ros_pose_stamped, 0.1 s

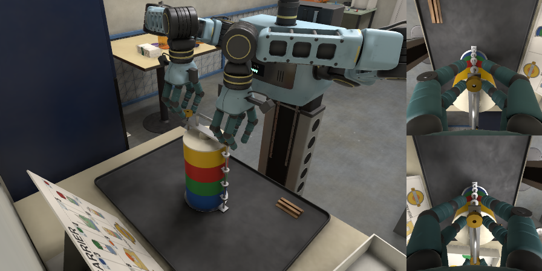R 461 -25 270, 0 -1 -100, -100 -1 0, 20, tips 18 -18 131, 19 18 131, -19 19 131, -19 -19 131. L 460 155 261, 0 -1 -100, 100 0 0, 20, tips 18 18 131, 19 -18 131, -19 -19 131, -19 19 131. Base. Camera 891 513 629, -57 -61 -55, -73 69 0
right_pose: {position: {x: 0.4608, y: -0.0247, z: 0.2701}, orientation: {x: 0.709, y: -0.705, z: 0.005, w: 0.002}}
right_gripper: {position: 0.0198}
right_thumb: {thumb_x: 0.0184, thumb_y: -0.0184, thumb_z: 0.1309}
right_index: {index_x: 0.0186, index_y: 0.0176, index_z: 0.1306}
right_middle: {middle_x: -0.0186, middle_y: 0.0191, middle_z: 0.1314}
right_ring: {ring_x: -0.0186, ring_y: -0.0188, ring_z: 0.1310}
left_pose: {position: {x: 0.4596, y: 0.1552, z: 0.2607}, orientation: {x: 0.706, y: 0.708, z: -0.002, w: 0.005}}
left_gripper: {position: 0.0200}
left_thumb: {thumb_x: 0.0184, thumb_y: 0.0181, thumb_z: 0.1313}
left_index: {index_x: 0.0186, index_y: -0.0181, index_z: 0.1311}
left_middle: {middle_x: -0.0186, middle_y: -0.0188, middle_z: 0.1312}
left_ring: {ring_x: -0.0186, ring_y: 0.0186, ring_z: 0.1310}
base: {forward: 0.0000, left: 0.0000, turn_left: 0.000}

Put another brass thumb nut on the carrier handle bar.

right_pose: {position: {x: 0.4601, y: -0.0249, z: 0.2686}, orientation: {x: 0.709, y: -0.705, z: 0.005, w: 0.002}}
right_gripper: {position: 0.0201}
right_thumb: {thumb_x: 0.0184, thumb_y: -0.0185, thumb_z: 0.1308}
right_index: {index_x: 0.0186, index_y: 0.0187, index_z: 0.1308}
right_middle: {middle_x: -0.0186, middle_y: 0.0111, middle_z: 0.1292}
right_ring: {ring_x: -0.0186, ring_y: -0.0111, ring_z: 0.1284}
left_pose: {position: {x: 0.4601, y: 0.1551, z: 0.2592}, orientation: {x: 0.706, y: 0.708, z: -0.002, w: 0.005}}
left_thumb: {thumb_x: 0.0184, thumb_y: 0.0183, thumb_z: 0.1315}
left_index: {index_x: 0.0186, index_y: -0.0184, index_z: 0.1312}
left_middle: {middle_x: -0.0186, middle_y: -0.0040, middle_z: 0.1261}
left_ring: {ring_x: -0.0186, ring_y: 0.0057, ring_z: 0.1269}
base: {forward: -0.0001, left: -0.0001, turn_left: 0.000}
